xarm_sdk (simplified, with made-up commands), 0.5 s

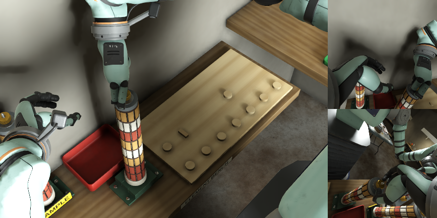R 455 67 323, 0 0 -100, -71 70 0, 14, tips 14 21 91, 14 58 91, 6 37 62. L 469 181 380, 8 -81 -57, -100 -9 -1, 40, tips 13 -13 104, 18 -65 105, 4 -66 105. Base. Camera 32 378 949, 44 -43 -79, -72 -70 -2
right.set_servo_cartesian([454.8, 67.4, 323.0, 180.0, -0.2, -134.7])
right.set_gripper_position(147)
right.move_thumb(14.3, 20.9, 90.8)
right.move_index(14.2, 57.7, 91.4)
right.move_middle(5.6, 37.0, 62.0)
left.set_servo_cartesian([469.2, 181.3, 380.4, -179.2, -54.9, -85.4])
left.set_gripper_position(418)
left.move_thumb(12.8, -13.2, 104.4)
left.move_index(17.7, -65.0, 105.1)
left.move_middle(3.5, -66.0, 104.8)
base.move(0.0, 0.0, 0.0)

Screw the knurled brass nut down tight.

right.set_servo_cartesian([454.9, 67.4, 322.8, 180.0, -0.2, -134.8])
right.set_gripper_position(0)
right.move_thumb(15.2, 33.0, 85.8)
right.move_index(16.8, 44.8, 86.8)
right.move_middle(5.6, 37.0, 59.0)
left.set_servo_cartesian([469.1, 181.4, 380.4, -179.2, -54.9, -85.4])
left.set_gripper_position(424)
left.move_thumb(12.3, -12.6, 103.9)
left.move_index(17.7, -65.3, 105.1)
left.move_middle(3.5, -66.2, 104.8)
base.move(-0.1, 0.1, 0.0)
